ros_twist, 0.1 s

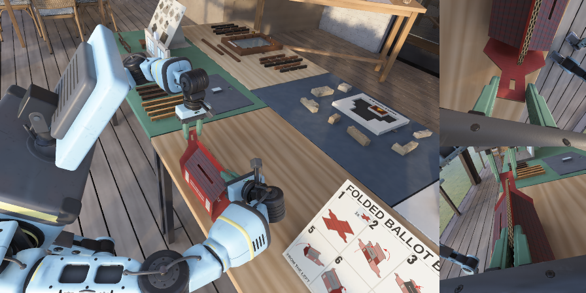R 604 24 953, -37 86 -34, 92 40 0, 6. L 516 227 960, -1 1 -100, -91 -40 1, 40. Base. Camera 439 -575 1587, 17 75 -64, 98 -16 8

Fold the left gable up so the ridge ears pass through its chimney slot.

right_twist: {linear: {x: 0.000, y: 0.000, z: 0.000}, angular: {x: 0.00, y: 0.00, z: 0.00}}
right_gripper: {position: 0.004}
left_twist: {linear: {x: 0.007, y: -0.024, z: 0.004}, angular: {x: 0.00, y: 0.00, z: 0.00}}
left_gripper: {position: 0.036}
cmd_vel: {linear: {x: 0.000, y: 0.000}, angular: {z: 0.00}}
